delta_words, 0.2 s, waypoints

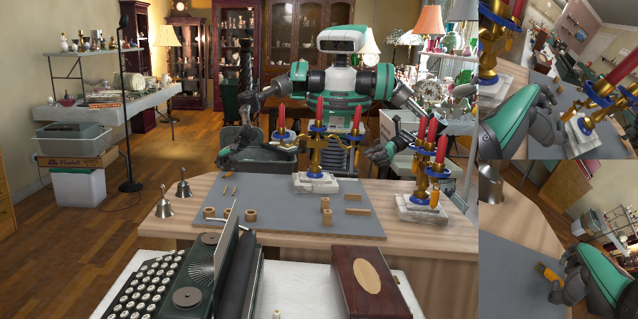R -51 571 1536, 5 99 16, -89 -3 46, 21, tips 16 22 106, 17 71 108, 6 44 75, -10 40 66, -21 39 60. L 496 456 1395, -94 33 8, 8 0 100, 21, tips 17 -22 107, 17 -72 107, 6 -44 74, -10 -40 66, -21 -39 59. Base. Camera 609, 0 32 95, 100 0 0

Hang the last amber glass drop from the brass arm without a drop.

R right 6 down 16 away 2 tipaway 0 close 1t500499500i500500500m500500500r500499500l500501499 L down 1 tipaway 0 open 1t500501500i500500500m500500500r500500500l500500500 B500500500
